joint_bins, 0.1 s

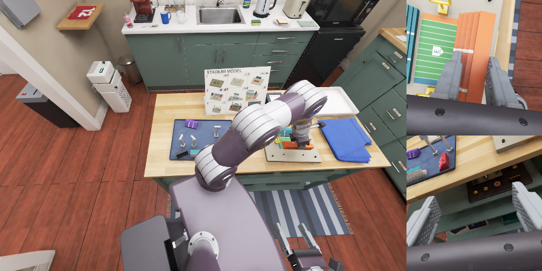R joints 32 52 23 140 -86 -63 154, 252 -90 193, 29 87 -39, 90 -38 -19, 94. L joints 8 41 34 74 -111 -17 -97, 580 188 140, 44 -21 -87, -41 -91 1, 32. Torso joints 830. Base. Head 67 60. Camera -48 44 854, 20 47 -86, 92 -38 0

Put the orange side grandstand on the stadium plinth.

128 128 128 128 128 128 128 255 125 137 132 117 135 132 124 1 128 128 128 128 128 128
